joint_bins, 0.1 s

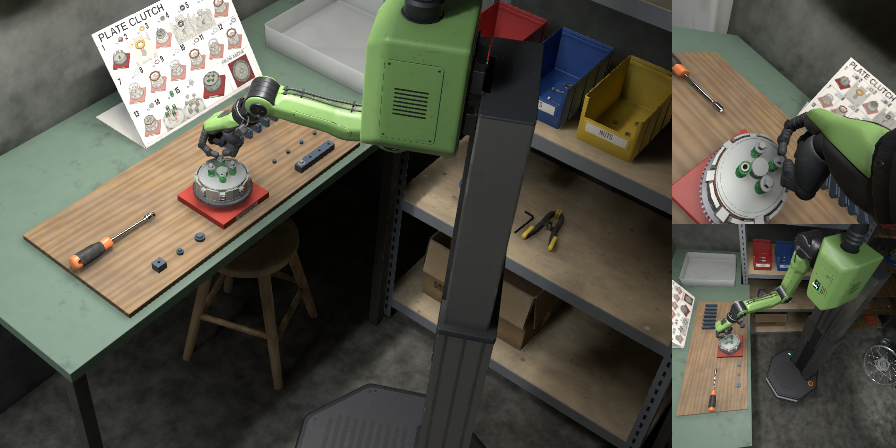R joints 0 12 100 -65 20, 489 -249 967, 0 0 -100, 96 -28 0, 0, tips 11 39 107, 25 54 109, 7 44 70, -10 42 62. Torso joints 931. Base. Camera -66 1304 2317, 13 -71 -69, -98 -21 4

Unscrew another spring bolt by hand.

128 128 128 128 128 0 127 127 128 129 130 128 128 128 128 128 128 128 128 128 128 128
